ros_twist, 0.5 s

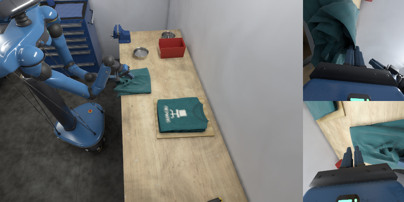R 604 -126 1062, 61 5 -79, -79 11 -61, 11. L 486 -6 941, 99 -2 -14, 14 0 99, 6. Base. Camera 593 -1019 1991, 11 57 -81, 99 -15 3

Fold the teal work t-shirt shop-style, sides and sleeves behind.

right_twist: {linear: {x: 0.000, y: 0.000, z: 0.000}, angular: {x: 0.00, y: 0.00, z: 0.00}}
right_gripper: {position: 0.011}
left_twist: {linear: {x: 0.000, y: 0.029, z: 0.004}, angular: {x: 0.00, y: 0.00, z: 0.01}}
left_gripper: {position: 0.006}
cmd_vel: {linear: {x: 0.000, y: 0.000}, angular: {z: 0.000}}
